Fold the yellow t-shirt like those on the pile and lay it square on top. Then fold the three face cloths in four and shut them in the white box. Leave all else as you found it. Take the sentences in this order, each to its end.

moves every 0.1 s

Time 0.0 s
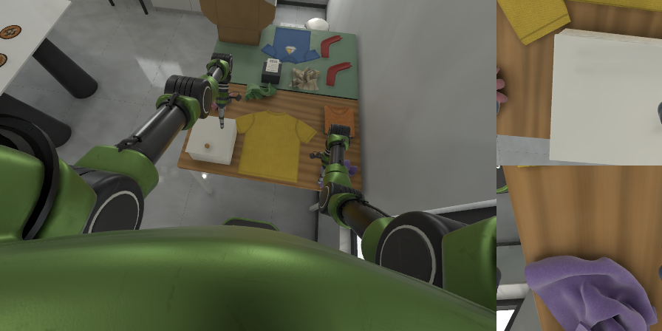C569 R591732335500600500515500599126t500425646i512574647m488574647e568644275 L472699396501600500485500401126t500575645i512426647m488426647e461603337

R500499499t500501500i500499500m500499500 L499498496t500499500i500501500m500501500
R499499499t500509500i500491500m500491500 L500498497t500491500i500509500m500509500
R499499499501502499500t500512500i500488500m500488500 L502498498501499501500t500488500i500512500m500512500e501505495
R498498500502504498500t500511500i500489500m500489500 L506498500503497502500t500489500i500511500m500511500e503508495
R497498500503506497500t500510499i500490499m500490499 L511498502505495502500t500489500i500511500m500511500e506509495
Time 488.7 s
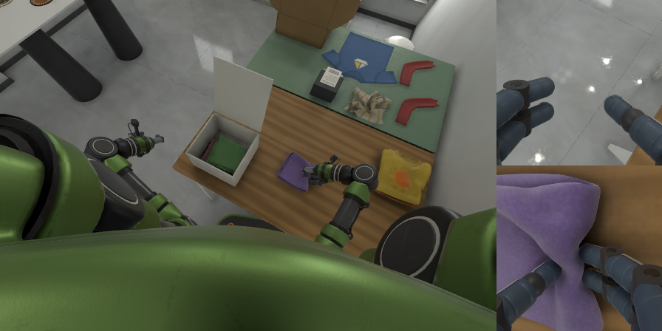C570 R567701309474596514584529455015t500477646i512508649m488508648e548653222 L402672343482572567598517508040t500529646i512472646m488472647e454654247

Rt500506498i500493497m500494497
Rt500520493i500484492m500485493
R499500499t500531486i500475487m500477487
R499499500t500535482i500472484m500474485
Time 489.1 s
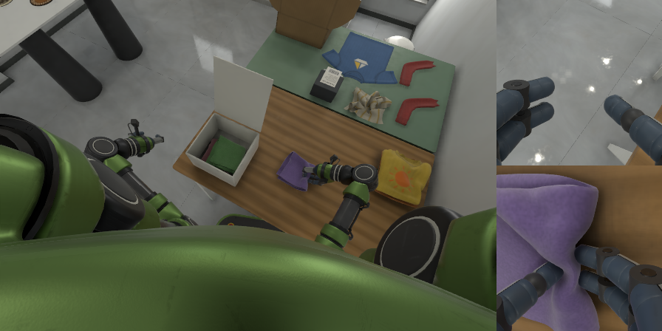C570 R567701309474596514584529455008t500479645i512504647m488504647e548653221 L402672343482572567598517508040t500529646i512472646m488472647e454654247

R498497500m500475485
R496494501
R494491502
R492488504
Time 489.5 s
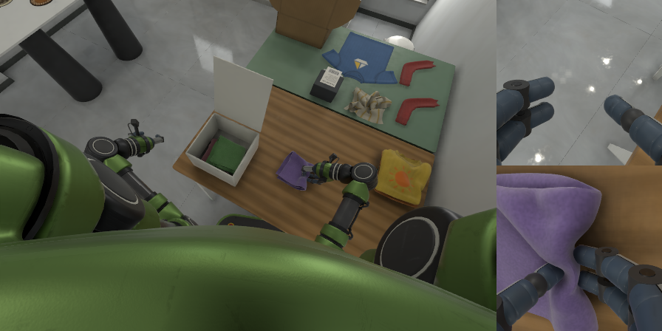C570 R565699309474596514585529455007t500480645i512504647m488504646e548653221 L402672343482572567598517508040t500529646i512472646m488472647e454654247

R490486505500500499500
R489484505499500498500
R489483505
R489483505499500499500
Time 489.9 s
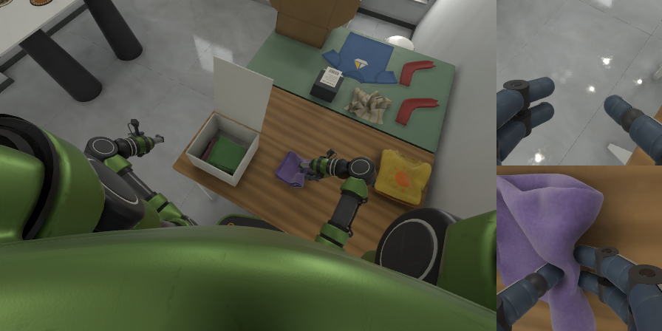C570 R561693311477596513585527455007t500480645i512504647m488504646e549653220 L402672343482572567598517508040t500529646i512472646m488472647e454654247

R489484504500500499500
R491486503500500499500
R492489502500500499500
R495492502
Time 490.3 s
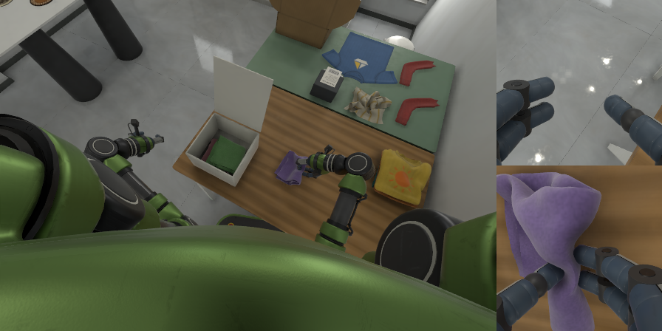C570 R558689313478597512586525455007t500480645i512504647m488504646e551653220 L402672343482572567598517508040t500529646i512472646m488472647e454654247

R497495501
R499498500500500500500
hold
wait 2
R499497500
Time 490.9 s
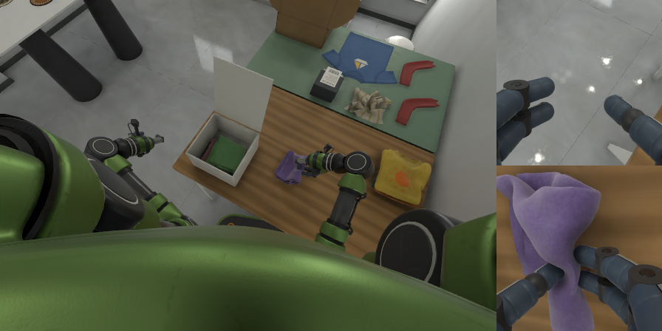C570 R558688313478597512586525455007t500480645i512504647m488504646e551653220 L402672343482572567598517508040t500529646i512472646m488472647e454654247

R497493501500500499500
R493487503500500498500
R489481505500500497500
R485474507500500496500
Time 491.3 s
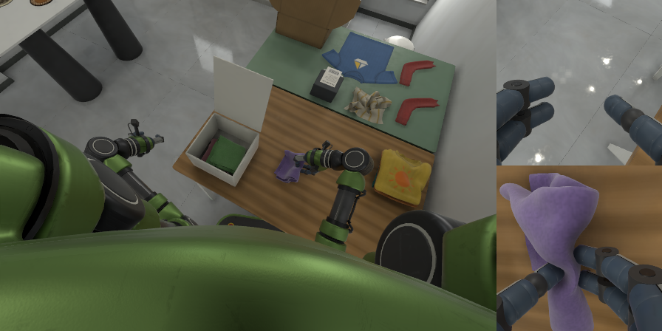C570 R555683314481597512586522454007t500480645i512504647m488504646e552653221 L402672343482572567598517508040t500529646i512472646m488472647e454654247

R482468509501500496500
R480464510501500496500
R479463511502500496500
R479463512502500496500
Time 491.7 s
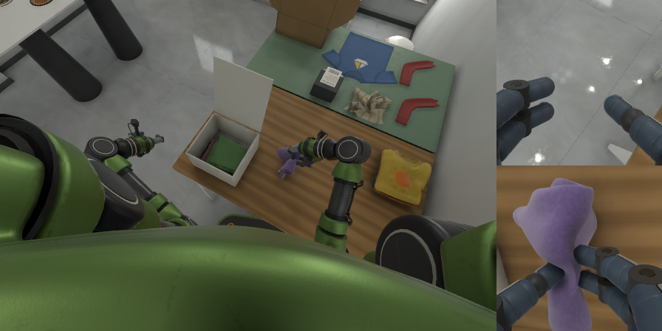C570 R548671318487598513587518455007t500480645i512504647m488504646e555654225 L402672343482572567598517508040t500529646i512472646m488472647e454654247

R479463512502500497500
R479463512502500498500
R479463511502500498500
R478463510
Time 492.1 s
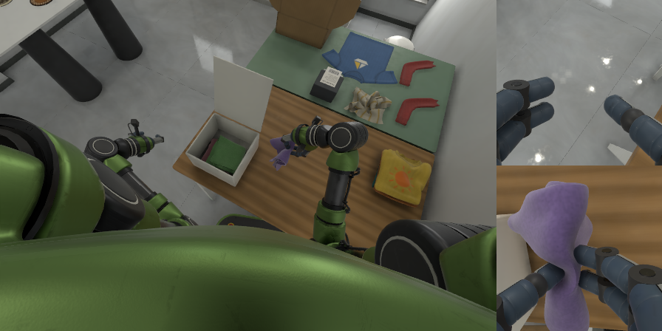C570 R541658323490598515588516455007t500480645i512504647m488504646e557654234 L402672343482572567598517508040t500529646i512472646m488472647e454654247

R476463509
R475464508501500500500
R474465507
R472468505
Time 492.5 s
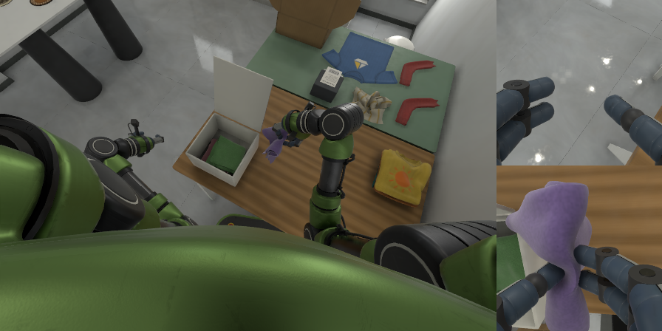C570 R532646326491598516588516455007t500480645i512504647m488504646e557654246 L402672343482572567598517508040t500529646i512472646m488472647e454654247

R470470503
R466473499499500500500
R463475497498500500500
R461479496497500500500
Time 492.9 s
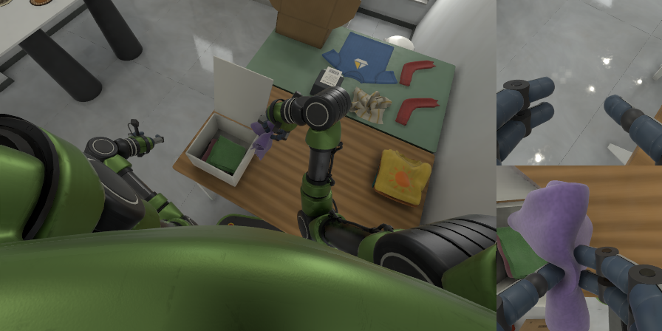C570 R519636326491599515588515455007t500480645i512504647m488504646e553652257 L402672343482572567598517508040t500529646i512472646m488472647e454654247

R460485496
R459491498498499501500
R458495500498499501500
R457497503498500501500
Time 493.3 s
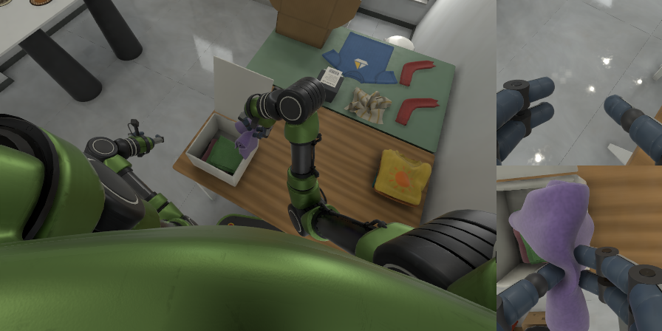C570 R505633326491599512588513455007t500480645i512504647m488504646e547650263 L402672342482572567598517508040t500529646i512472646m488472647e454654247

R456498505498500501500
R457498507498500500500
R458499509498500500500
R459503512498500501500
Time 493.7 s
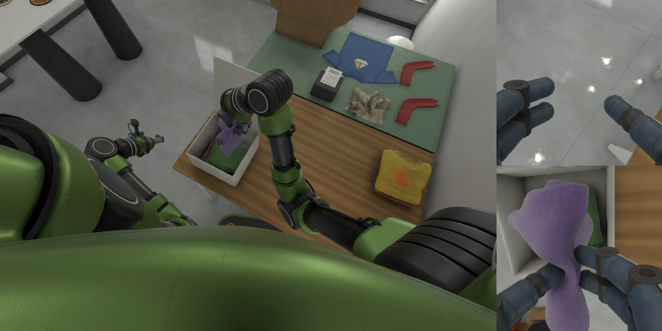C570 R489633329491599509588512454007t500480644i512504647m488504647e539647268 L402672343482572567598517508040t500529646i512472646m488472647e454654247

R460506513498500501500
R461511514498500501500
R463514515
R466518515499500501500
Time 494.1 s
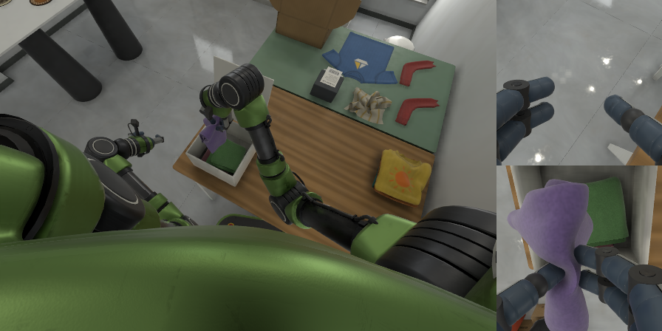C568 R477637342491599506588511454007t500480644i512504647m488504647e534643279 L403672350483572567598517508040t500529646i512472646m488472647e456653254

R470521513
R476522511
R482521508
R489517505
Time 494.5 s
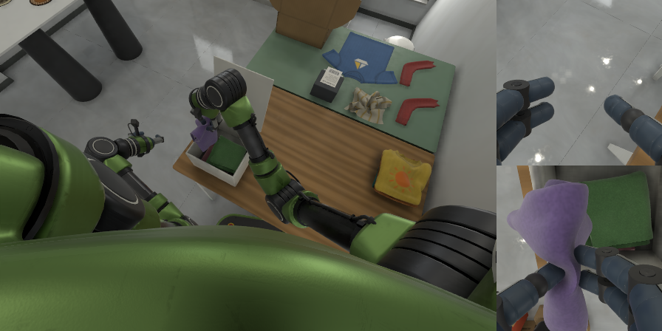C568 R468644346491599505588511454007t500480644i512504647m488504647e531642279 L403672350483573567598517508040t500529646i512472646m488472647e456653254

R494511502
R498506500500500500500
hold
hold
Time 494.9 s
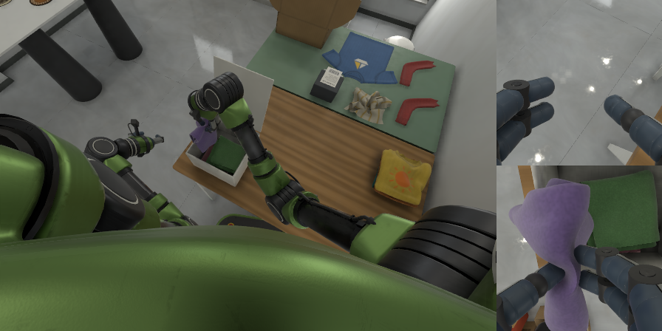C568 R467647346491599505588511454007t500480644i512504647m488504647e531642279 L403672350483572567598517508040t500529646i512472646m488472647e456653254

hold
hold
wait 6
R500500499
R501501499500500501500
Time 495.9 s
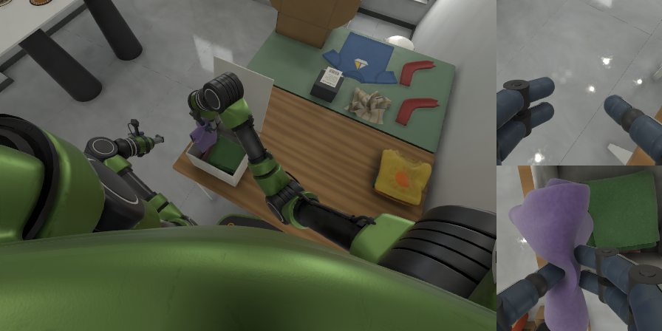C568 R467647346491599505588511454007t500480644i512504647m488504647e531642279 L403672350483572567598517508040t500529646i512472646m488472647e456653254

R501503499501500502500
R503505498502500503500
R503508497503500504500
R505510497503500505500
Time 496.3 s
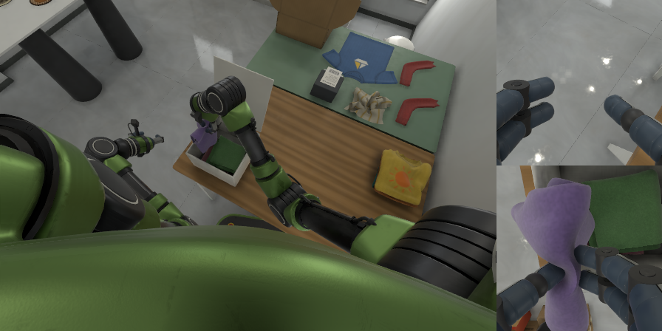C568 R467649346488599507588514454007t500480644i512504647m488504647e533643277 L403672350483572567598517508040t500529646i512472646m488472647e456653254

R506512496503500506500
R507513496503500506500
R508514495503500506500
R509515494503500506500
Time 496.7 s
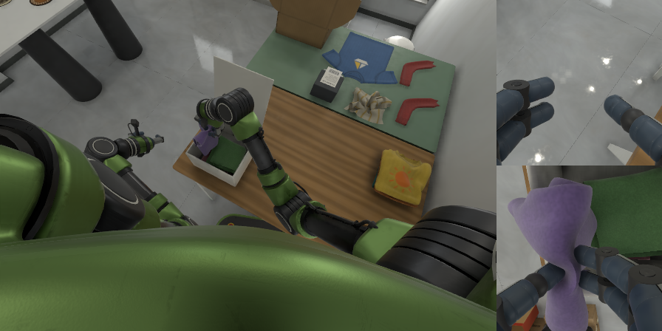C568 R469653345481598510586522454007t500480645i512504647m488504646e538647271 L403672350483572567598517508040t500529646i512472646m488472647e456653254

R511514494503500505500
R512513493502500504500
R513511493
R514511492501500502500
